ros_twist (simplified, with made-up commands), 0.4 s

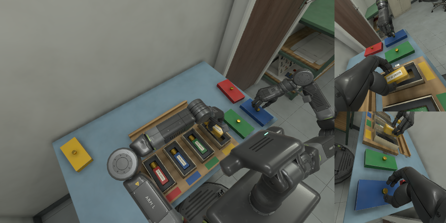R 322 -456 864, 0 0 -100, 50 86 0, 27, tips 15 26 124, 23 68 125, 6 68 125, -10 40 66, -22 39 60. L 372 -153 904, -14 -2 -99, -14 99 0, 27, tips 15 -27 124, 24 -69 125, 6 -69 125, -10 -42 56, -22 -41 51. Base. Camera 206 227 1586, 45 -31 -84, -58 -81 -1

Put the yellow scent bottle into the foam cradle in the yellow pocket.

right_twist: {linear: {x: 0.000, y: 0.000, z: 0.000}, angular: {x: 0.00, y: 0.00, z: 0.00}}
right_gripper: {position: 0.028}
right_thumb: {thumb_x: 0.000, thumb_y: 0.000, thumb_z: 0.000}
right_index: {index_x: 0.000, index_y: 0.000, index_z: 0.000}
right_middle: {middle_x: 0.000, middle_y: 0.000, middle_z: 0.000}
right_ring: {ring_x: 0.000, ring_y: 0.000, ring_z: 0.000}
right_little: {little_x: 0.000, little_y: 0.000, little_z: 0.000}
left_twist: {linear: {x: -0.021, y: -0.029, z: -0.006}, angular: {x: 0.00, y: 0.00, z: -0.24}}
left_gripper: {position: 0.013}
left_thumb: {thumb_x: 0.000, thumb_y: 0.000, thumb_z: 0.000}
left_index: {index_x: 0.000, index_y: 0.000, index_z: 0.000}
left_middle: {middle_x: 0.000, middle_y: 0.000, middle_z: 0.000}
left_ring: {ring_x: 0.000, ring_y: 0.000, ring_z: 0.000}
left_little: {little_x: 0.000, little_y: 0.000, little_z: 0.000}
cmd_vel: {linear: {x: 0.000, y: 0.000}, angular: {z: 0.000}}
